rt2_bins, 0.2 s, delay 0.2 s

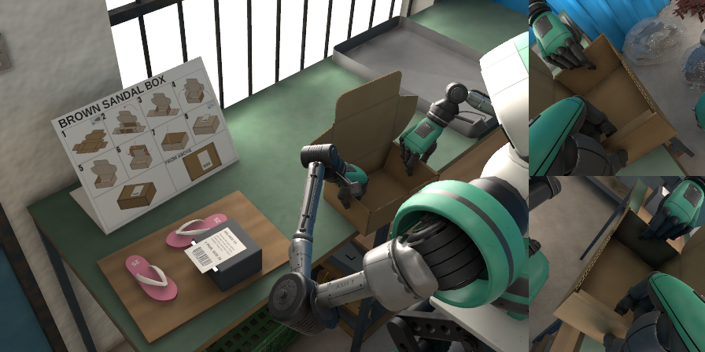R 359 -220 872, 1 0 -100, 12 99 0, 7, tips 14 32 124, 16 63 125, 7 45 61, -10 43 57, -22 42 51. L 383 8 879, 1 1 -100, 11 99 1, 0, tips 15 -41 122, 16 -59 123, 7 -45 63, -10 -43 56, -22 -41 51. Base. Camera -189 792 1867, 54 -48 -69, -66 -75 1

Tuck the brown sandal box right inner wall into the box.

0 128 128 125 128 128 128 255 129 128 128 128 128 128 128 128 128 128 128 128 128 128 128 128 128 128 128 128 128 255 128 128 128 128 128 128 128 128 128 128 128 128 128 128 128 128 128 128
